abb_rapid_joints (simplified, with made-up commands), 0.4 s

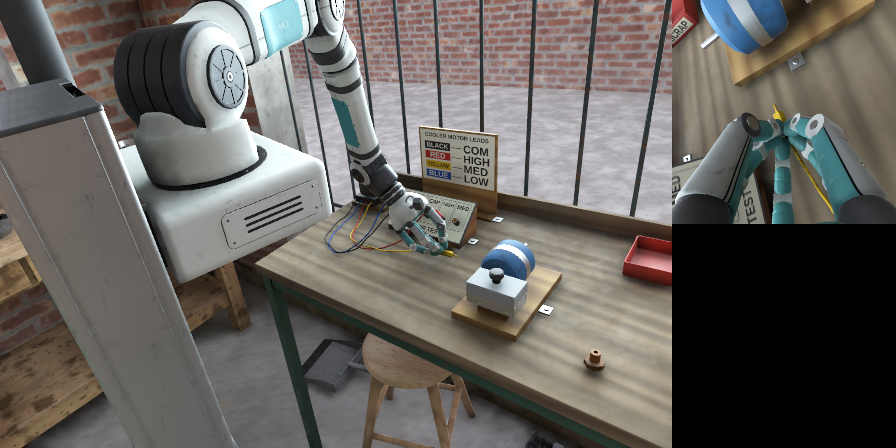R joints -33 78 82 -61 48 -26, 567 138 50, 26 -60 -76, -30 69 -66, 8, tips 0 -11 145, 10 -4 145, 9 9 145, -9 9 146, -9 -3 145. Torso joints 927. Base. Camera -92 -560 663, 43 77 -48, 82 -56 -15
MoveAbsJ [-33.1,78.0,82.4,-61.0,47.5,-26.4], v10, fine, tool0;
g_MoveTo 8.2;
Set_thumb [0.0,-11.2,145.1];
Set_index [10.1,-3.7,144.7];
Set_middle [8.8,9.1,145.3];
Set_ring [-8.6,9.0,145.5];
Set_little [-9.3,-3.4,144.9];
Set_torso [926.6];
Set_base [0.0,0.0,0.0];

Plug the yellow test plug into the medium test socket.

MoveAbsJ [-32.6,75.6,86.4,-65.5,44.1,-24.1], v50, fine, tool0;
g_MoveTo 0.0;
Set_thumb [0.0,-7.5,143.1];
Set_index [4.7,-1.8,141.7];
Set_middle [3.0,5.1,141.9];
Set_ring [-2.8,4.2,141.9];
Set_little [-2.7,-1.4,141.2];
